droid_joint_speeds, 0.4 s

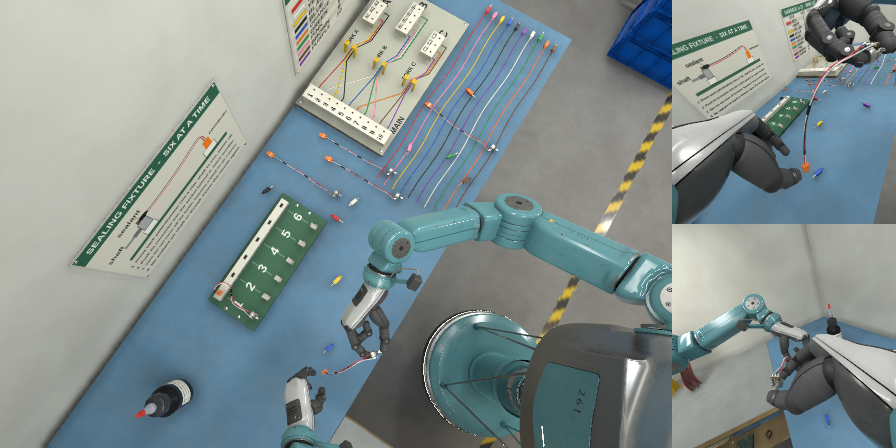R joints 60 28 -39 79 103 -69 17, 524 -51 275, -50 71 -49, 82 56 -2, 9, tips 16 29 124, 16 62 125, 6 44 64. L joints 74 5 -35 39 70 -76 -27, 623 48 181, -27 -23 -94, -65 76 0, 14, tips 15 -27 124, 15 -67 126, 6 -43 74. Torso joints 330. Base. Camera 612 -110 1139, 4 -20 -98, -98 -21 0

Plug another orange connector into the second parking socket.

[0.00, 0.00, 0.00, 0.00, 0.00, 0.00, 0.00, 1.00, 0.000, 0.000, 0.000, 0.000, 0.000, 0.000, 0.000, 0.000, 0.000, -0.08, 0.00, -0.02, 0.07, -0.04, 0.05, 0.07, 0.86, 0.000, 0.000, 0.000, 0.000, 0.000, 0.000, 0.000, 0.000, 0.000, 0.000, 0.000, 0.000, 0.000]
